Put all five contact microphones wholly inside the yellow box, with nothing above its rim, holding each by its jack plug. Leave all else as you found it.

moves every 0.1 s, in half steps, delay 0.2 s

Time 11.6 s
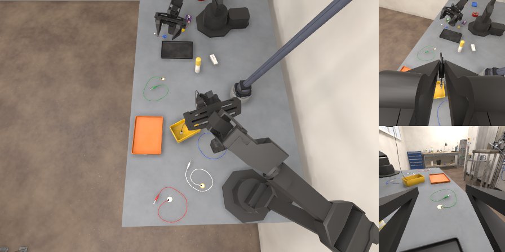C572 R474676412473508404404493527066 L509626310470556577594502535006

L414566446503494497500
L413574450503492497500
L414578451503492499500
L425580456503490499500
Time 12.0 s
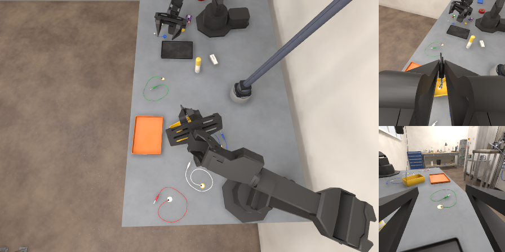C572 R474676412473508404404493527066 L497633301469556577593502536006

L441578464
L475562483504492502500
L507546505503492503500
L542538524
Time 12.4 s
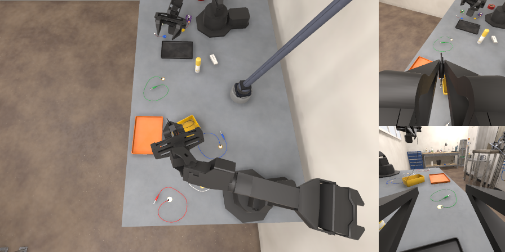C572 R474676412473508404404493527066 L485646294466556576592502539006

L570534540503494503500
L592530545
L604534546505494504500
L605538540503496503500
